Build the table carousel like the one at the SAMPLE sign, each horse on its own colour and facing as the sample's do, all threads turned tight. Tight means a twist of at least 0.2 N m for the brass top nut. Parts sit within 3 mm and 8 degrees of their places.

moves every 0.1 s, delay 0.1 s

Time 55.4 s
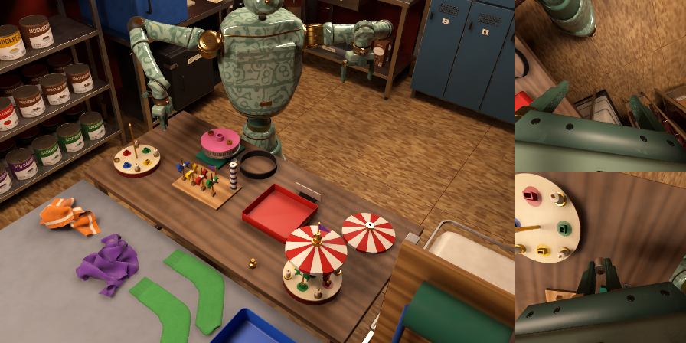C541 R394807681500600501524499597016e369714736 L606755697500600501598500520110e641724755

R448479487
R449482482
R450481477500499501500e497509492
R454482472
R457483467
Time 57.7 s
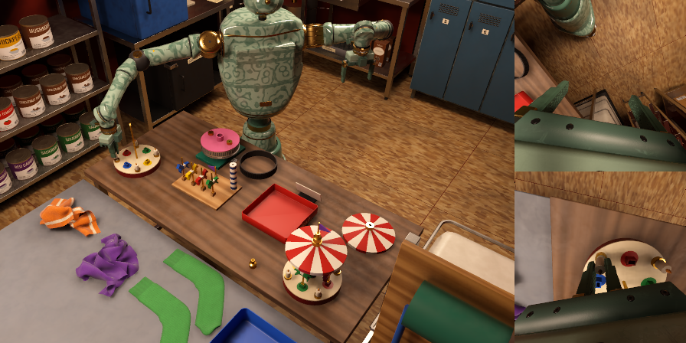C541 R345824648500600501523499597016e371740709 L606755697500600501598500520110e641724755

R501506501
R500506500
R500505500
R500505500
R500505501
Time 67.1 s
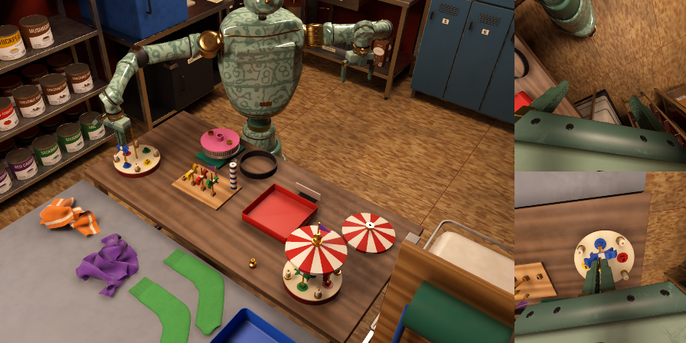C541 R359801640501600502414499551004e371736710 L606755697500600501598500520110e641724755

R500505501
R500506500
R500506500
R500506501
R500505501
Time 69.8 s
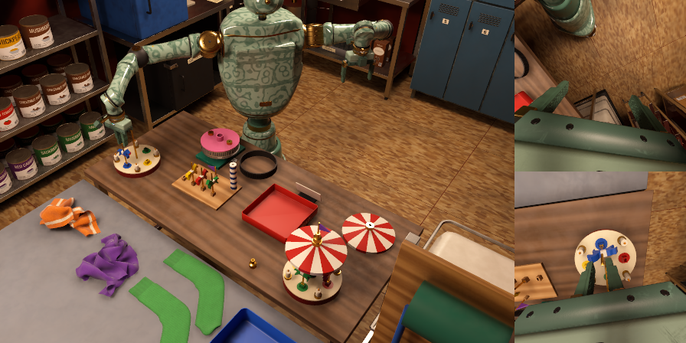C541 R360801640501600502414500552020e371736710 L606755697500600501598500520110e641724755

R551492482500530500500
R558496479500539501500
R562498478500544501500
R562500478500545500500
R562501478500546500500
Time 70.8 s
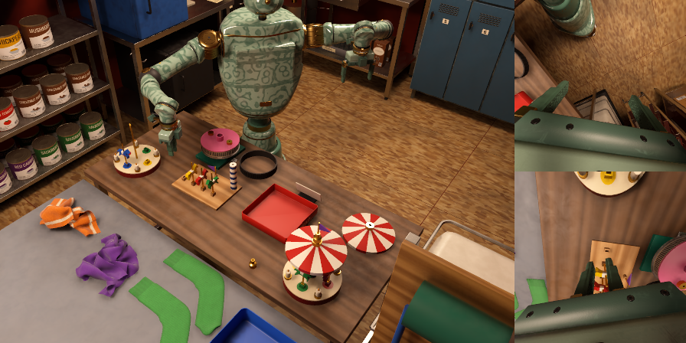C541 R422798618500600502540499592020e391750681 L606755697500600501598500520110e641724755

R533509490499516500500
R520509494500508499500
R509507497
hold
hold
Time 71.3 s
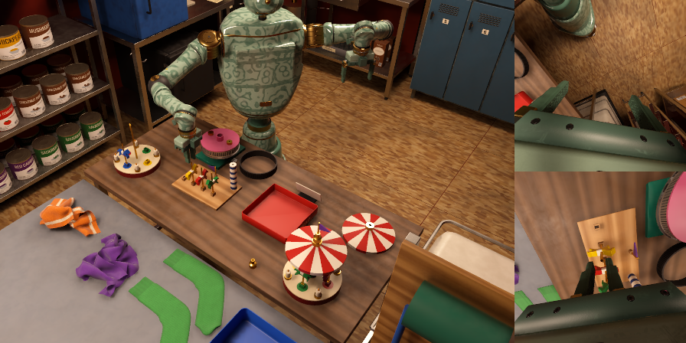C541 R434802614500600502558499581020e397752676 L606755697500600501598500520110e641724755

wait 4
R499500500
hold
hold
hold
R501503502499500501500
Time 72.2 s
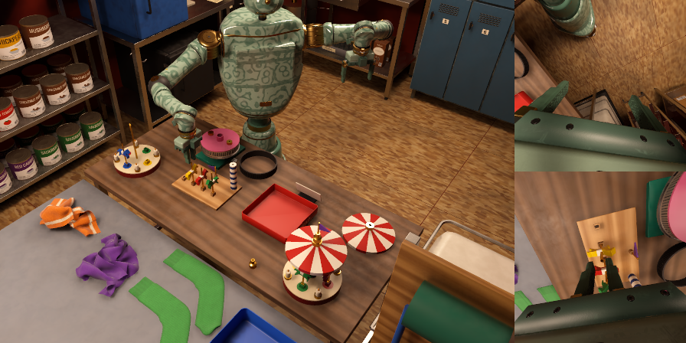C541 R434802614500600502558499581020e397752676 L606755697500600501598500520110e641724755

R501508503
R500513503
R500516501
R500513500
R501508500
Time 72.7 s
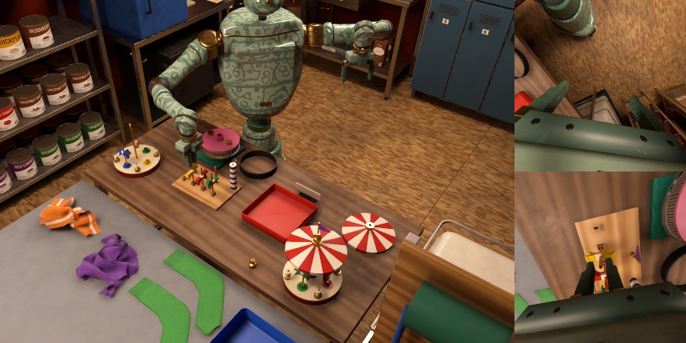C541 R434809615499600501558500581020e397755677 L606755697500600501598500520110e641724755

R500504501
hold
hold
R500499500500500500479
hold
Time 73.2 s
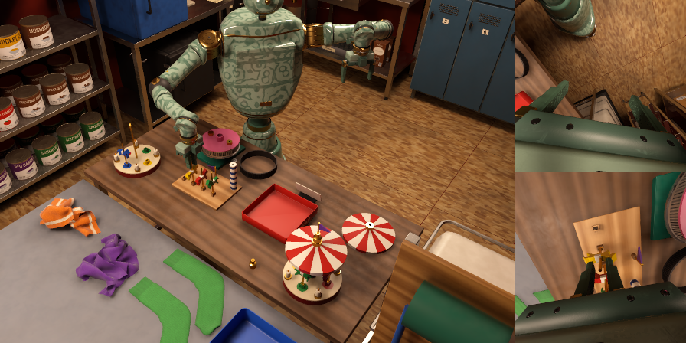C541 R434810615499600501558500581020e397756677 L606755697500600501598500520110e641724755

hold
hold
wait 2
R500493500
R500485500
R498478501
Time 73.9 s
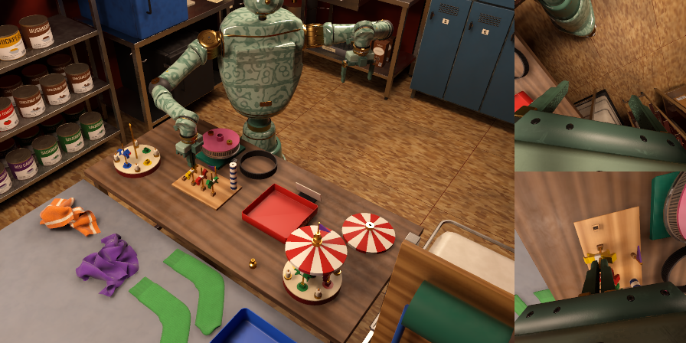C541 R434807615500600501558499581004e397754677 L606755697500600501598500520110e641724755

R495475503
R484477509
R472483516500499500500
R462489522
R456492526501498499500
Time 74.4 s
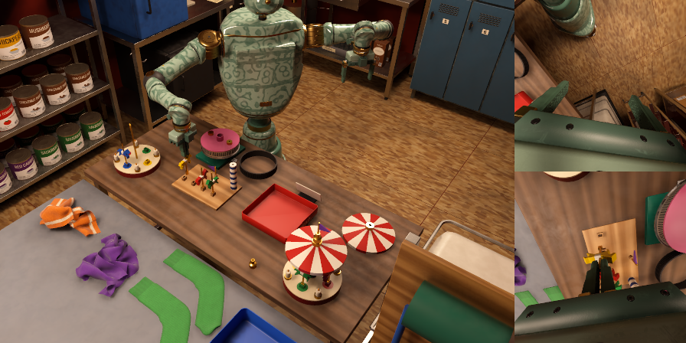C541 R424797621499600500557500582004e388748684 L606755697500600501598500520110e641724755

R454495527
R454496527500498500500
R455498527500498500500
R454499527501498500500
R454500526501498500500
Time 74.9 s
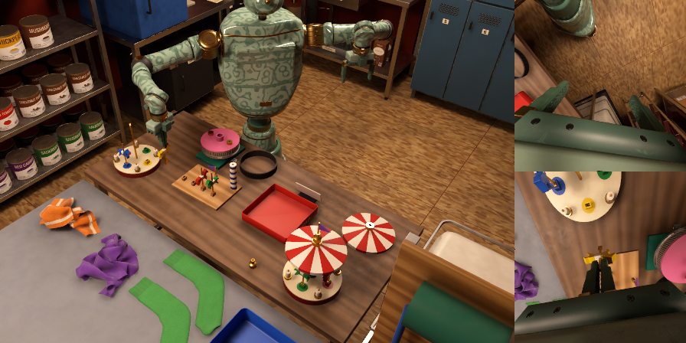C541 R399795635500600501554499584004e374740702 L606755697500600501598500520110e641724755

R456501525500498500500
R461504523500498500500
R468506519
R478508512
R488508506
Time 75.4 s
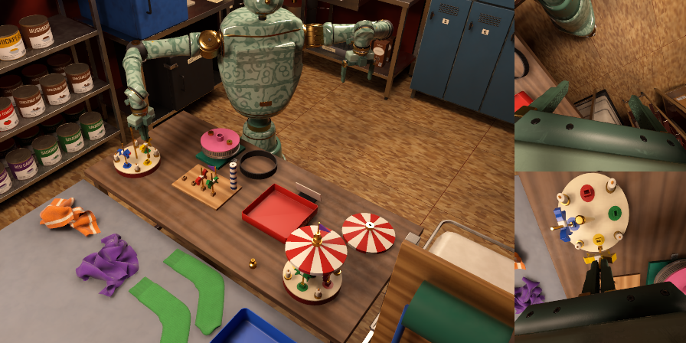C541 R382797644501600501552499585004e370731714 L606755697500600501598500520110e641724755

R496505503
R499501501
hold
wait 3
R501500500
hold
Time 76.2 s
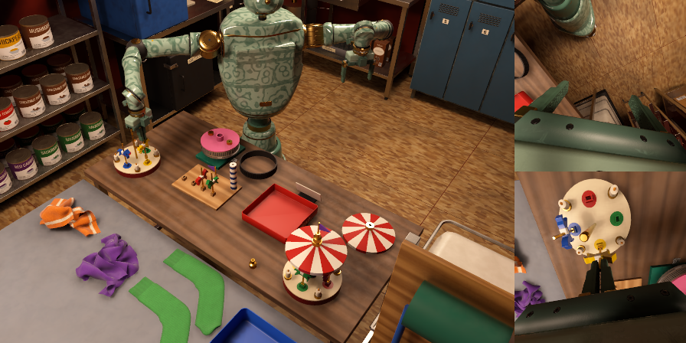C541 R380799645500600501552499585004e369730716 L606755697500600501598500520110e641724755

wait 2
R500500500
R500503500
R501505500
R501506500
R500505500
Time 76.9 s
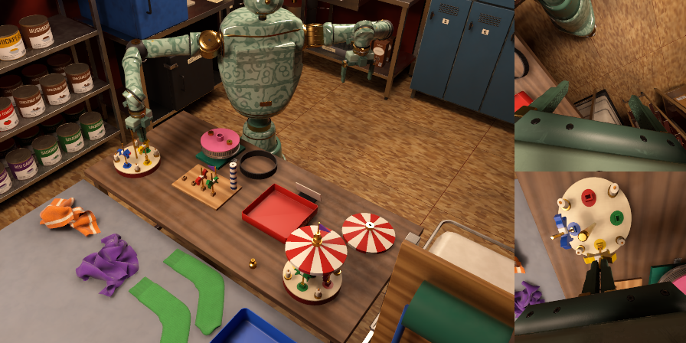C541 R380801645501600501552499585004e369731715 L606755697500600501598500520110e641724755

R499505500
R500506500
R500506500
R500505500
R500505500
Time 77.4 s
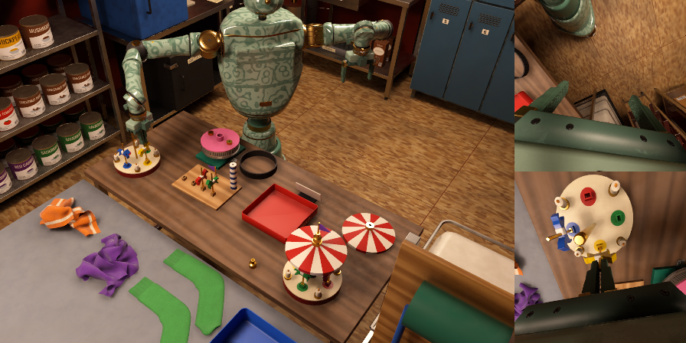C541 R380804645500600501552498585004e369732714 L606755697500600501598500520110e641724755

R500505501
R500505501
R500504500
hold
R499500500
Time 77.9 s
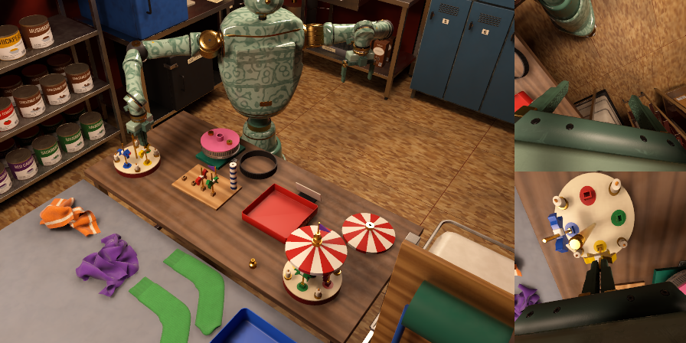C541 R380806645500600501552499585004e370732714 L606755697500600501598500520110e641724755

R500500500
hold
hold
hold
hold
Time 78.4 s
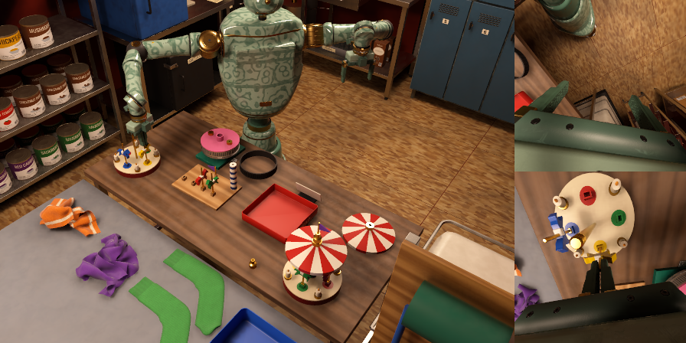C541 R380806645500600501552499585004e370732714 L606755697500600501598500520110e641724755

R500500500500500500516
hold
hold
R500496500
R500490500
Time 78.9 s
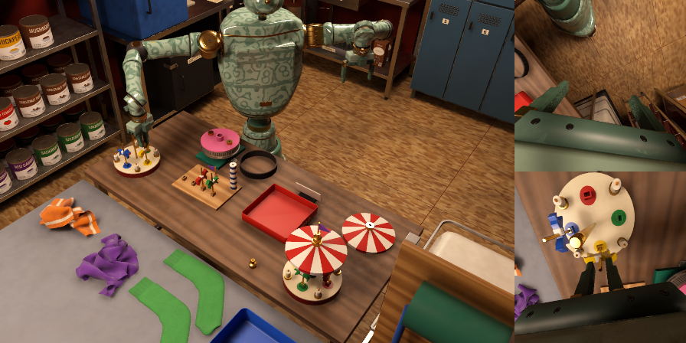C541 R380806645500600501552499585020e370732714 L606755697500600501598500520110e641724755

R502483499
R506480497
R516482491
R529487484
R538492478500501500500
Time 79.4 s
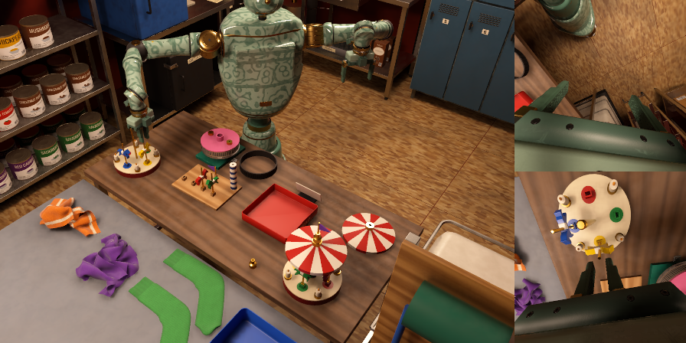C541 R385797642500600501552499585020e370734711 L606755697500600501598500520110e641724755

R543496475
R545498474500502500500
R546499473
R546500473500501500500
R545501474500502500500
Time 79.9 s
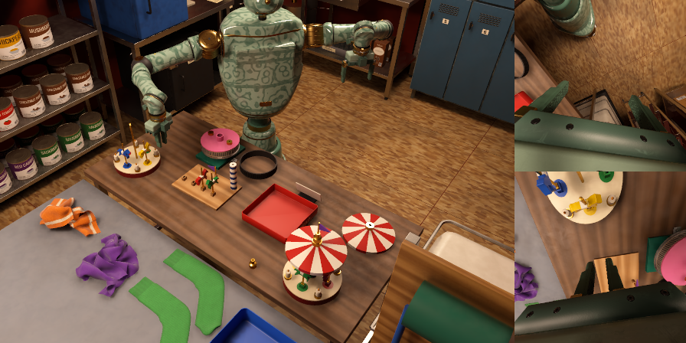C541 R405796631500600501554499584020e377744697 L606755697500600501598500520110e641724755

R545501475
R545502475500502500500
R545503474
R545505474499501500500
R541506477499501500500
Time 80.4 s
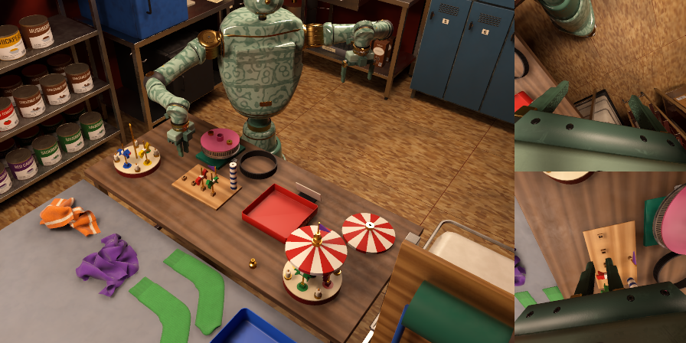C541 R432797616500600502556499582020e397751675 L606755697500600501598500520110e641724755

R534508481
R524509486
R514509492
R505506497
R501503500
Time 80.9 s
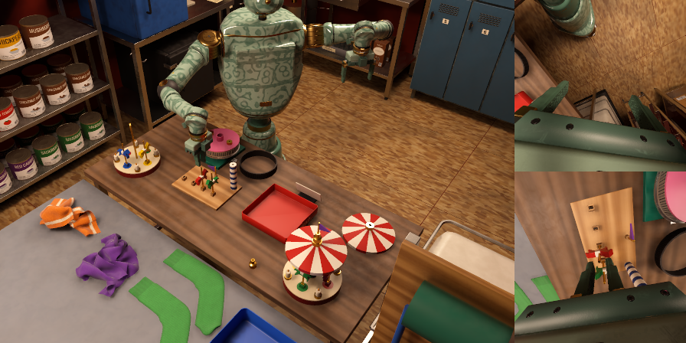C541 R446801608500600501557499582020e408754669 L606755697500600501598500520110e641724755

hold
hold
R500499500500501500500
hold
R499503500
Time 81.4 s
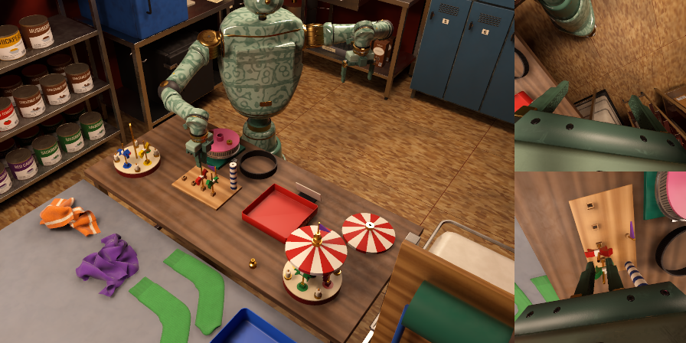C541 R446802608500600501558499582020e408754669 L606755697500600501598500520110e641724755

R498507498
R499513498500501499500
R500517499
R500516500
R500511500
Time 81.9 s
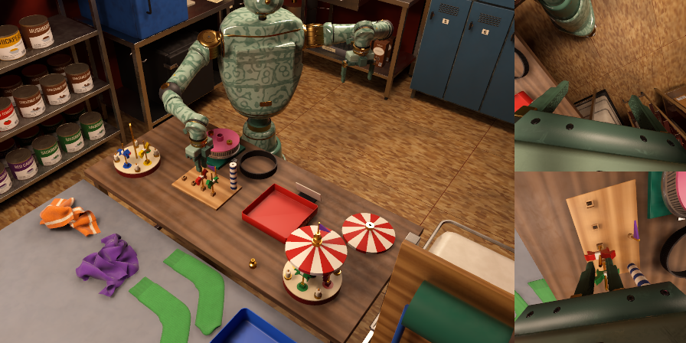C541 R445808607500600501559499581020e409756669 L606755697500600501598500520110e641724755

R500505500
hold
hold
R500500501500500500479
hold
hold
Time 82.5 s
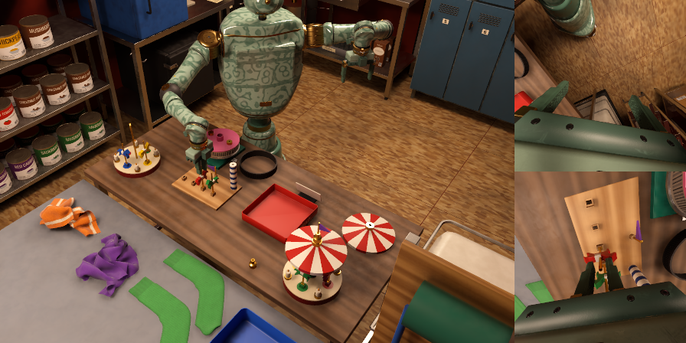C541 R445810607501600501559499581005e409758670 L606755697500600501598500520110e641724755

hold
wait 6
R499492500
R499482500
R500467501500501500500
R500453501500503500500
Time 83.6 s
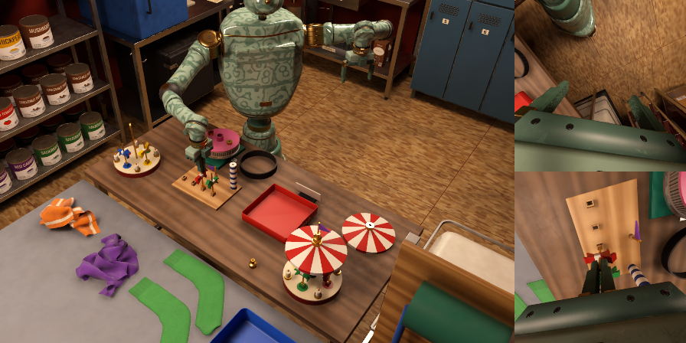C541 R445805607501600501559499581004e408754669 L606755697500600501598500520110e641724755

R497442502500509500500
R494437503500516500500
R489441507500523501500
R483450511501527500500
R472465517501529500500
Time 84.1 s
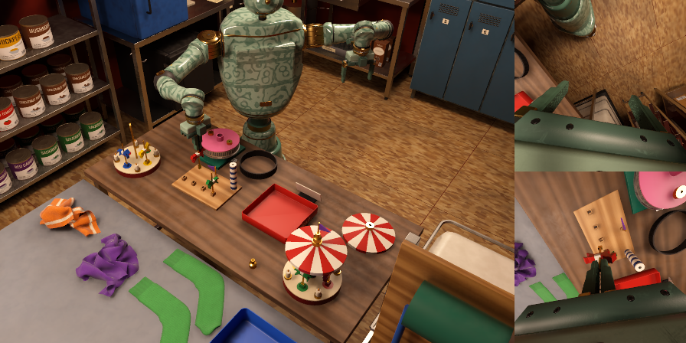C541 R443778608500600500575500567004e405740668 L606755697500600501598500520110e641724755

R462477523500530500500
R452484529500533500500
R446484532500537500500
R445484533501539500500
R445484534501539500500
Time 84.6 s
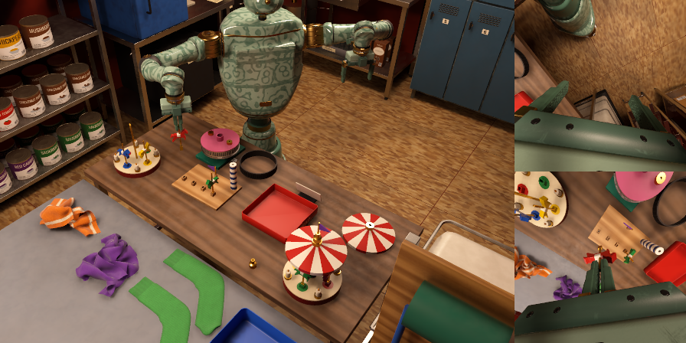C541 R422765620500600500599500515004e388730681 L606755697500600501598500520110e641724755

R444485535501539500500
R444485534500538500500
R444485534500538500500
R447486532500536500500
R462490523501527501500
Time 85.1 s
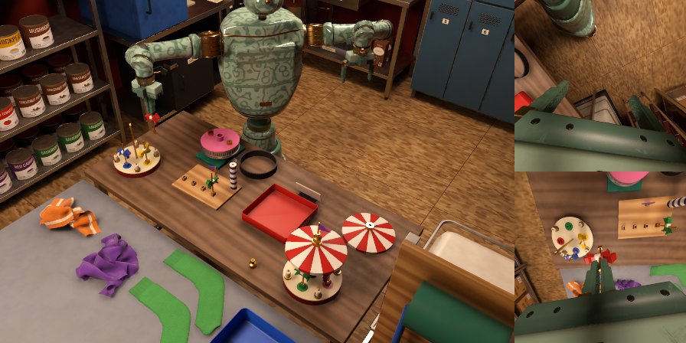C541 R390756639500600500582500443004e372728706 L606755697500600501598500520110e641724755

R478494513501516501500
R486496508501510501500
R487496508500509500500
R487496508500509500500
R487496508500508500500
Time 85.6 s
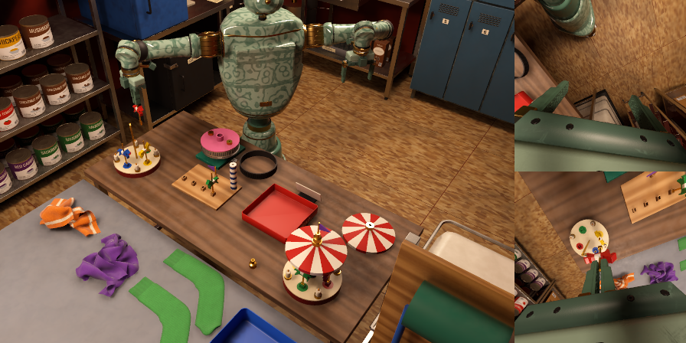C541 R380753645499600501565501424004e371729710 L606755697500600501598500520110e641724755

R488497507500508500500
R488497507500509500500
R488496508500509501500
R487496509500508501500
R488495508500508500500
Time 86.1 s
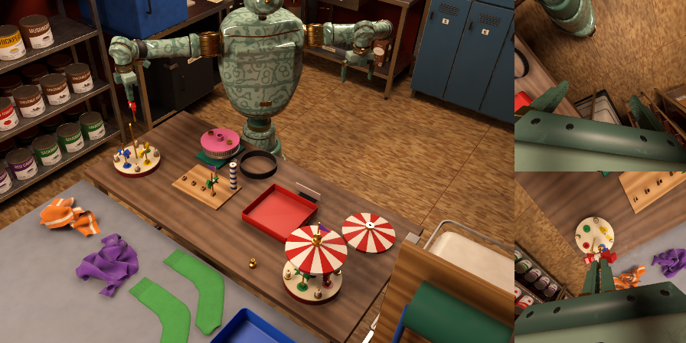C541 R373751648499600501553501415004e370730713 L606755697500600501598500520110e641724755

R488495508500508500500e499496503 Le500501500
R488496508500508501500e499497506
R486494508500510501500e499494508
R484490509500511501500e499490509
R486494510500510501500e499493508
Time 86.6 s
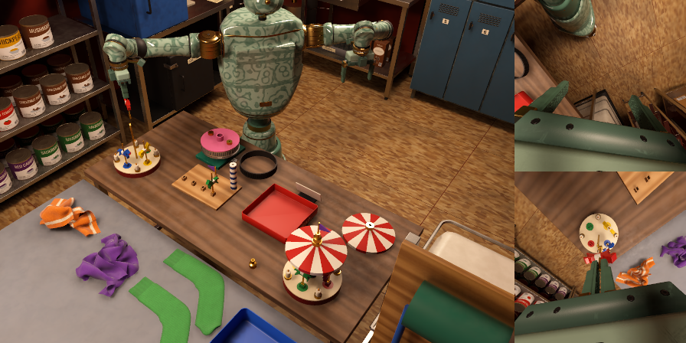C541 R367750652499600501538501407004e369727717 L606755697500600501598500520110e641724755

R485497510500511500500e499493510
R480501512500515500500e498492515
R479513513500520500500e498490521
R482530511499525501500e497493523
R486547508499530501500
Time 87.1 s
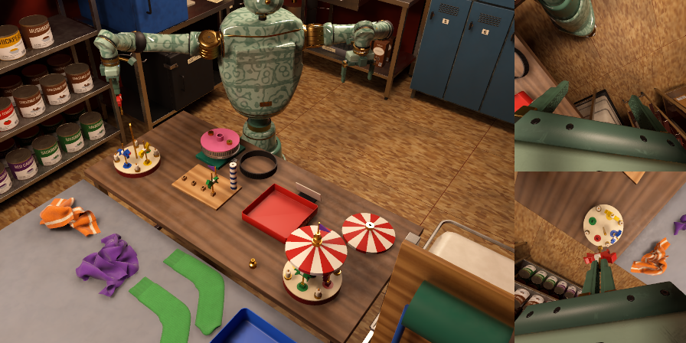C541 R358751657499600501515502401004e368724724 L606755697500600501598500520110e641724755

R491558505499534500500
R494563503499534500500
R497563502499529500500
R498557502500521500500
R500549501500514500500
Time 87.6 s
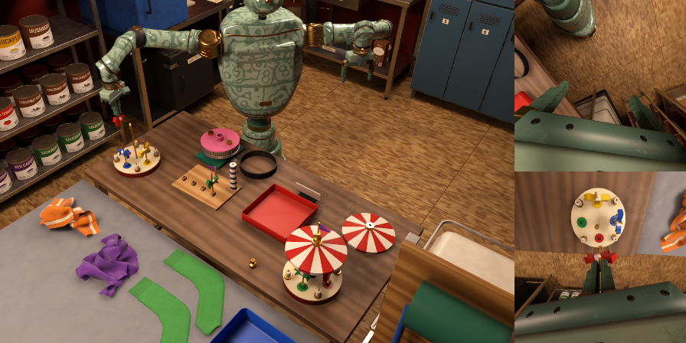C541 R353781660499600501460501408004e367723731 L606755697500600501598500520110e641724755

R500536500499507500500e500506497
R501523500499503500500e500505499
R501512501e500503500
R501504500
hold
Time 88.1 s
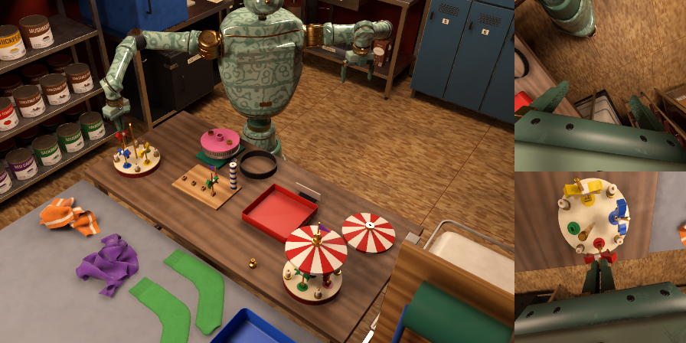C541 R353798661499600501448500415004e367725730 L606755697500600501598500520110e641724755

hold
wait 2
R500500501
R500502501
R500504501
R501505501
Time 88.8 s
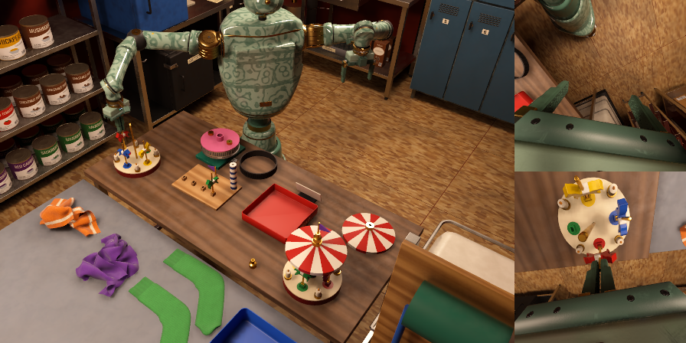C541 R353799661499600501448500415004e367725730 L606755697500600501598500520110e641724755

R501505501
R501505501
R501506501
R500506501
R500505500
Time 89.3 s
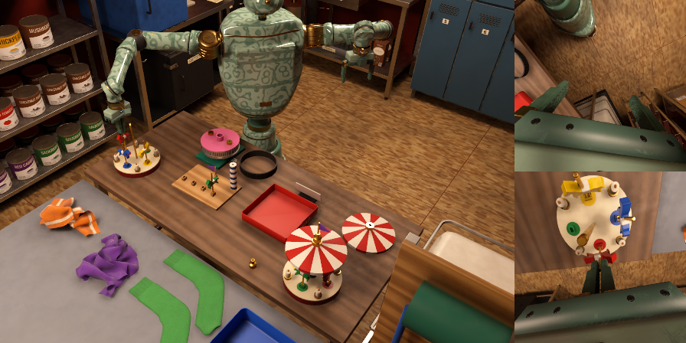C541 R353802661499600501448500415004e367726729 L606755697500600501598500520110e641724755

R500505500
R500505500
R500505500
R500506500
R500506500
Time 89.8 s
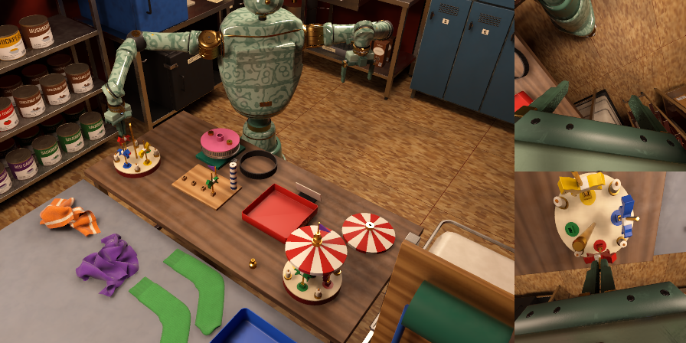C541 R353805661499600501448500415004e367726729 L606755697500600501598500520110e641724755

hold
hold
R500502500
hold
R500500500
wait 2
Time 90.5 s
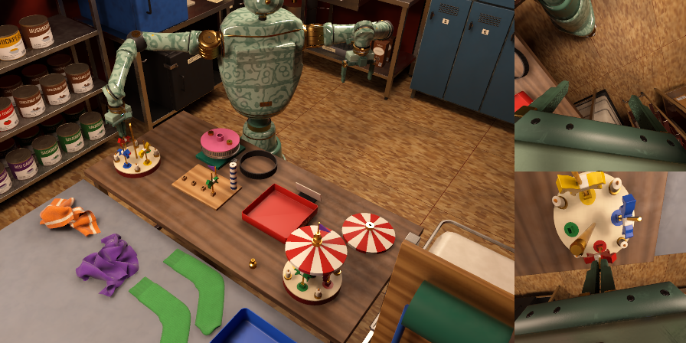C541 R353806661499600501448500415004e367726728 L606755697500600501598500520110e641724755

hold
hold
R500500500500500500516
hold
hold
hold
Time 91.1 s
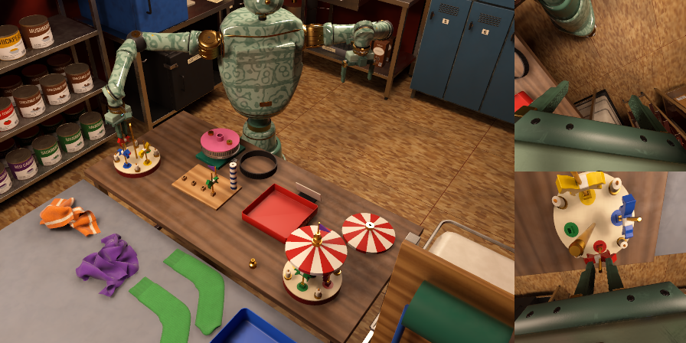C541 R353806661499600501448500415020e367726728 L606755697500600501598500520110e641724755

R500496500
R500491500
R501479500500499500500
R502464500500497500500
R505453497500491500500
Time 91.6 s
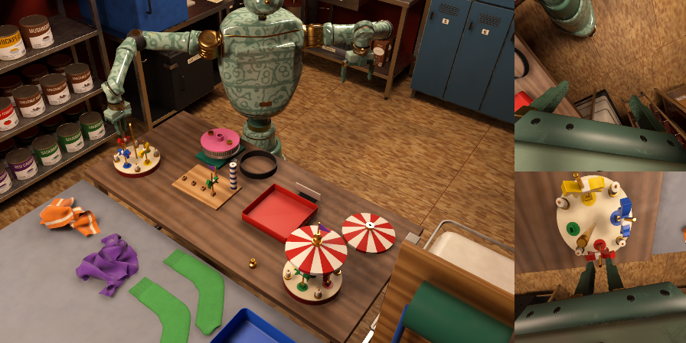C541 R354800661499600501449500414020e367726729 L606755697500600501598500520110e641724755

R510447494500481500500
R518451489500473500500e500501496
R526461484501467500500e500507487
R535476478501463499500
R543491473501460499500
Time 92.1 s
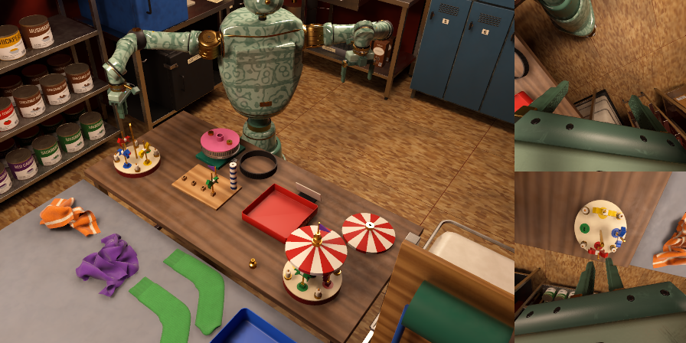C541 R362776655498600500490500401020e368724729 L606755697500600501598500520110e641724755

R548503470501458500500
R551510468500456500500
R552513468500455499500
R552513469500456499500
R551513469500456500500
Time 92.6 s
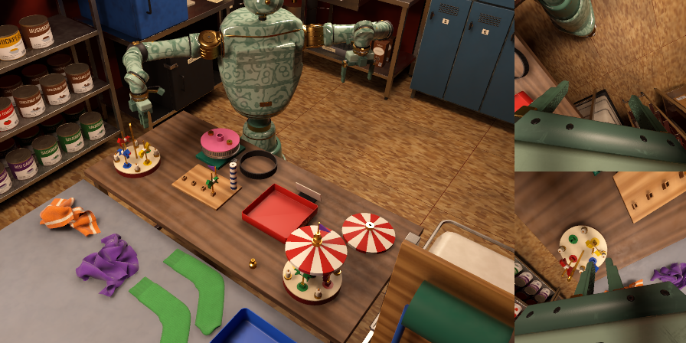C541 R391780638500600500569501428020e372734708 L606755697500600501598500520110e641724755

R551513469500456500500
R551513468500456499500e524517457
R551513468500456499500
R550513469500456500500
R551513470500455500500
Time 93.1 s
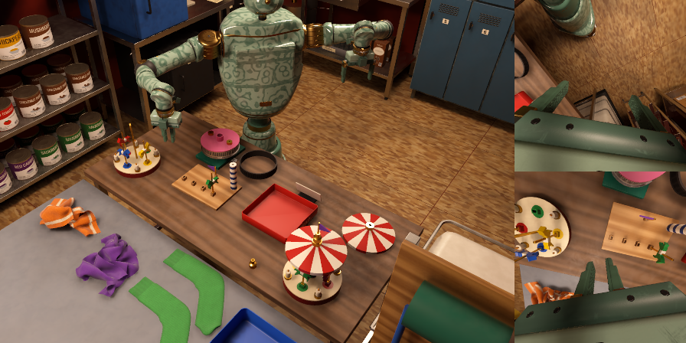C541 R415786624500600501600500492020e382742690 L606755697500600501598500520110e641724755

R551512469500455500500
R551512468499456500500
R550514469499458500500
R549515470499463500500
R543516473499472500500
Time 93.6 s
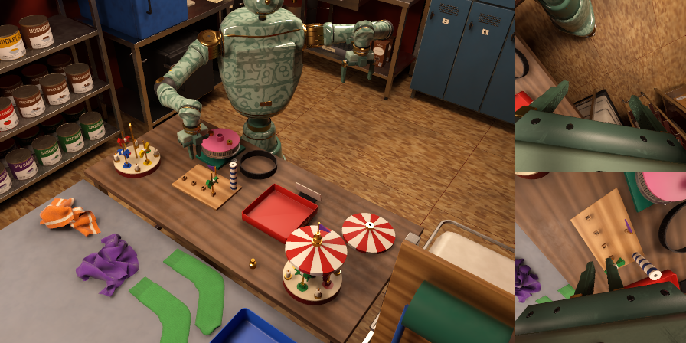C541 R442794608500600502575499566020e404751670 L606755697500600501598500520110e641724755

R535517478499482500500
R523516485499491500500
R512513492499497500500
R504509497
hold
